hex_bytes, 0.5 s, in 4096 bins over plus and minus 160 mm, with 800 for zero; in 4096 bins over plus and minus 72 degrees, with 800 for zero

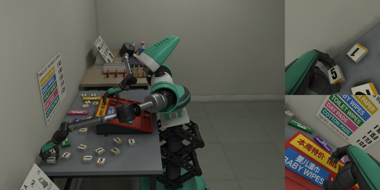R -230 813 1696, -23 97 -1, -97 -23 -1, 55, tips 15 12 124, 24 82 126, 7 82 125, -10 39 64, -22 40 59. L -523 941 1271, 1 100 -1, 100 -1 -5, 41, tips 15 -18 124, 24 -74 125, 6 -75 125, -10 -41 63, -21 -39 57. Base. Camera 967, -1 41 91, 100 2 0

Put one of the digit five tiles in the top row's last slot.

18CA0E7FE88A7F98096D280080080080080080080080080080080980F80A7F380AA4D9045BD8137FE7F6B997FE8358168008008008057F38017FA7FA7CC7FB7F97DC800800800
